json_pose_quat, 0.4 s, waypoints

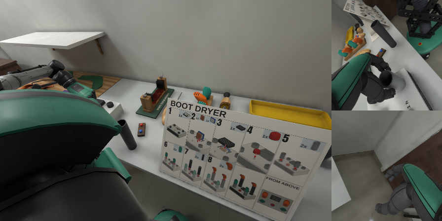R 437 -397 234, -1 1 -100, 82 -57 -1, 68, tips 15 5 124, 23 88 126, 6 88 125, -10 40 66, -21 39 60. L 145 680 138, 0 0 -100, -37 93 0, 40, tips 13 -17 125, 24 -72 126, 7 -72 126, -10 -43 56, -22 -42 51. Base. Head 46 38. Camera 117 62 534, 46 57 -68, 71 -69 -10
{"right": {"position": [0.437, -0.397, 0.234], "rotation": [0.004, -0.887, -0.461, 0.001], "gripper": 0.068, "thumb": [0.015, 0.005, 0.124], "index": [0.023, 0.088, 0.126], "middle": [0.006, 0.088, 0.125], "ring": [-0.010, 0.040, 0.066], "little": [-0.021, 0.039, 0.060]}, "left": {"position": [0.145, 0.680, 0.138], "rotation": [0.002, 0.190, -0.982, 0.000], "gripper": 0.040, "thumb": [0.013, -0.017, 0.125], "index": [0.024, -0.072, 0.126], "middle": [0.007, -0.072, 0.126], "ring": [-0.010, -0.043, 0.056], "little": [-0.022, -0.042, 0.051]}, "base": [0.000, 0.000, 0.000], "head": [0.803, 0.665]}

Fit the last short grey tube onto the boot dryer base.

{"right": {"index": [0.023, 0.089, 0.126]}, "left": {"position": [0.145, 0.680, 0.154], "gripper": 0.056, "thumb": [0.014, -0.011, 0.124], "index": [0.024, -0.081, 0.126], "middle": [0.007, -0.081, 0.126], "ring": [-0.010, -0.041, 0.062], "little": [-0.022, -0.041, 0.054]}, "head": [0.802, 0.664]}
